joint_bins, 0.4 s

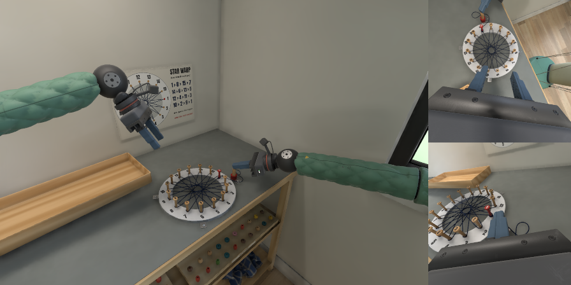R joints 76 57 -89 103 -41 20 -64, 842 -168 67, 40 85 -33, 90 -43 0, 0. L joints 94 48 -81 107 112 -76 147, 740 112 252, -3 -49 -87, -100 5 0, 51. Torso joints 561. Base. Head -6 28. Camera 153 -10 549, 88 -9 -47, -10 -100 0

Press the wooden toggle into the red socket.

130 128 127 129 127 127 130 60 128 128 128 129 128 128 129 117 128 128 128 128 128 128
